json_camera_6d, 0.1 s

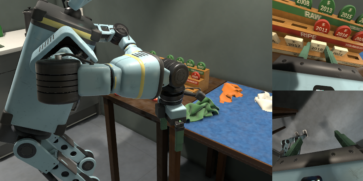R 106 140 846, 4 91 42, 26 39 -88, 110. L 194 -67 1637, 68 3 74, 71 26 -66, 47. Base. Camera 1442, -4 -91 -42
{"right": {"position": [0.106, 0.140, 0.846], "rotation": [0.963, -0.145, 0.225, 0.265, 0.394, -0.880], "gripper": 0.110}, "left": {"position": [0.194, -0.067, 1.637], "rotation": [0.205, -0.966, -0.155, 0.706, 0.256, -0.660], "gripper": 0.047}, "base": [0.000, 0.000, 0.000]}

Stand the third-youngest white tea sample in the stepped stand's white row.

{"right": {"position": [0.106, 0.140, 0.846], "rotation": [0.963, -0.145, 0.225, 0.265, 0.394, -0.880], "gripper": 0.110}, "left": {"position": [0.193, -0.062, 1.636], "rotation": [0.178, -0.962, -0.209, 0.713, 0.273, -0.646], "gripper": 0.036}, "base": [0.000, 0.000, 0.000]}
